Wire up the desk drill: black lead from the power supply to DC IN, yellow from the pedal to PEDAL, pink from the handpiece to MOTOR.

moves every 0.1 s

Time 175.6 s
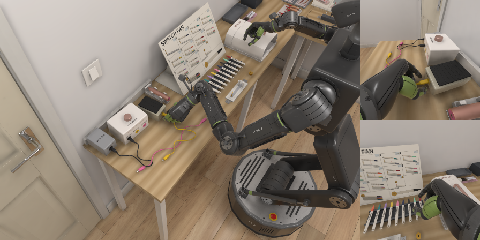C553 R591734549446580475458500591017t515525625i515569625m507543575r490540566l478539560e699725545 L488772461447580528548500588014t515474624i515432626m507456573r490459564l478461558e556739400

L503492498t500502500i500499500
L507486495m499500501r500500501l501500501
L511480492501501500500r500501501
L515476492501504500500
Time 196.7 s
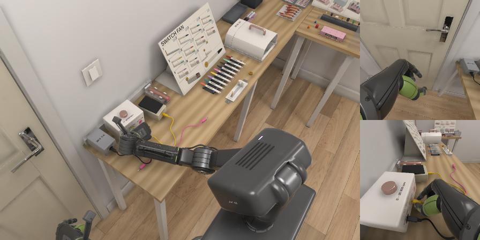C553 R454770437463580547578500562000t516537624i516557625m507545563r490543556l478541551e526736380 L423733324509580560599500485017t515476624i515431626m506456574r490460566l479461559e451711217

R498499504
R497500503e497495504
hold
hold
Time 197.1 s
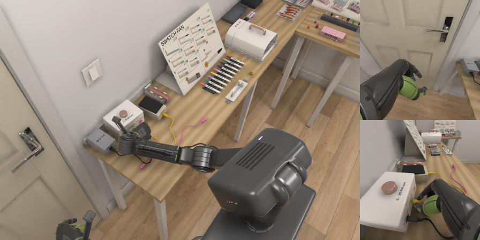C553 R454770437463580547578500562000t516537624i516557626m507545563r490543556l478541551e526735381 L424733324509580560599500485017t515476624i515431626m506456574r490460566l479461559e451711217

hold
R497500503500501500500
R496500504500502500500t509527487e493492503
R496501504e494491505
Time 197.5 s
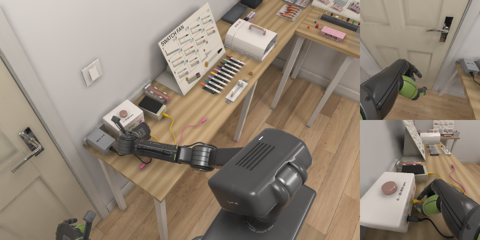C553 R454770437464580548580499561000t515537624i516558626m507545563r490543556l478541551e525734381 L424733324509580560599500485017t515476624i515431626m506456574r490460566l479461559e451711217

R495501504e495493504
R494500504500500501500e495494502
hold
R495499505
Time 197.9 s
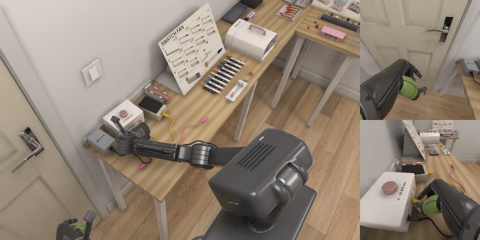C553 R454770437464580548580499560000t515538623i516558626m507545563r490543556l478541551e524732382 L424733324509580560599500485017t515476624i515431626m506456574r490460566l479461559e451711217

R496500506t510525488
Rt503527487i506468484
hold
hold
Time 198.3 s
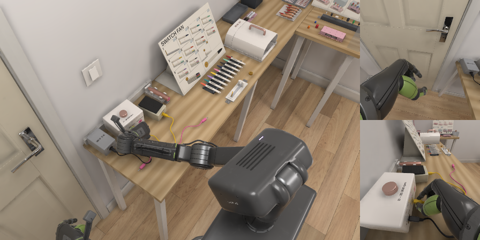C553 R453770438464580548580499560000t513539623i516559626m507545563r490543556l478541551e524732383 L424733324509580560599500485017t515476624i515431626m506456574r490460566l479461559e451711217

hold
R495500501500501501500t507526488
R494500500500502501500
R495501502e492492502
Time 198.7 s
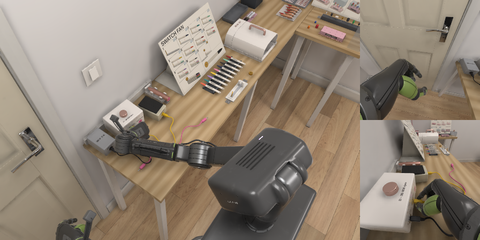C553 R453770438466580549582500558000t512540623i516559626m507545563r490543556l478541551e522731382 L424733324509580560599500485017t515476624i515431626m506456574r490460566l479461559e451711217

R495501503500500501500e496492505
R496500504e497494504
R497500505e497497503
R496500504t509525489
